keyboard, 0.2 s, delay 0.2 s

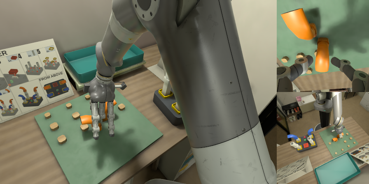R -133 586 481, -23 97 -10, 40 0 -92, 44, tips 0 -37 175, 30 123 158, 0 31 177, -30 123 158. Camera 706, 5 69 73, 100 -8 0

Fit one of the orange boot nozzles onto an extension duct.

> a1 f19 z6 index 0 1 0
